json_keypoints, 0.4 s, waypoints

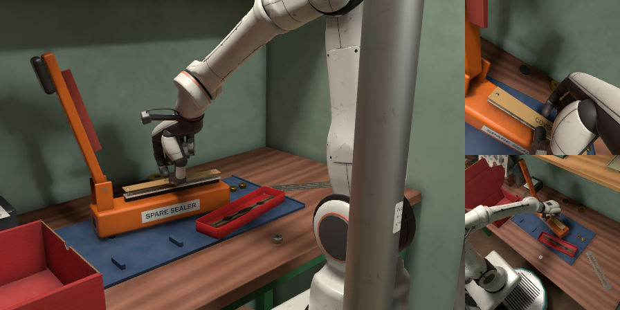R 620 -1 104, 3 -2 -100, 99 -16 3, 12, tips 24 42 155, 25 87 157, 9 64 89, -15 61 79, -31 60 72. Camera -309 541 507, 75 -59 -30, -62 -78 -1
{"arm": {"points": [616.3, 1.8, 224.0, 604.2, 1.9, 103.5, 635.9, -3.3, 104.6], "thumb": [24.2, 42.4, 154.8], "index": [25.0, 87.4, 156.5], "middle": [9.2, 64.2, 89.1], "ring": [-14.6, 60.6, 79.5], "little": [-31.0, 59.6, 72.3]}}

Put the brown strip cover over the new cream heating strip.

{"arm": {"points": [616.1, 2.3, 222.4, 610.0, 1.4, 102.1, 629.7, -1.8, 102.8], "thumb": [24.8, 48.7, 152.5], "index": [25.9, 82.1, 154.0], "middle": [9.2, 64.3, 89.0], "ring": [-14.9, 61.1, 78.8], "little": [-30.1, 59.1, 73.0]}}
